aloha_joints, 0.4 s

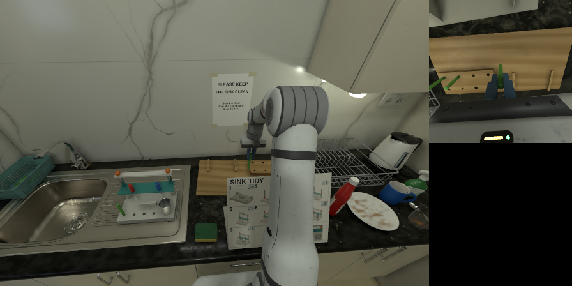R joints 9 30 96 -1 54 -5, 610 -87 1081, 0 -1 -100, 7 100 -1, 11. Torso joints 589. Base. Camera 10 143 1634, 79 -6 -61, -8 -100 0
[0.154, 0.520, 1.667, -0.010, 0.950, -0.083, 0.10, 0.589, 0.000, 0.000, 0.000]

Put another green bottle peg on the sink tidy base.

[-0.013, 0.420, 1.828, -0.001, 0.887, 0.068, 0.00, 0.589, 0.000, 0.000, 0.000]
